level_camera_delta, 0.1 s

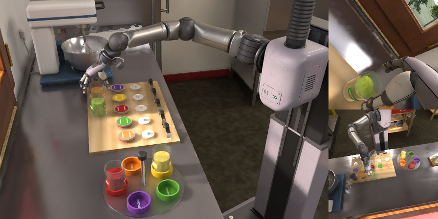R -259 664 1162, 0 100 0, -98 0 -20, 76, tips 13 -5 104, 20 84 106, 5 84 105, -8 34 55. Base. Camera 1658, 0 55 84, 100 0 0

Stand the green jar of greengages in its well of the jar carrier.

R500505500500500500499t500500500i500500500m500500500r500500500 B500500500
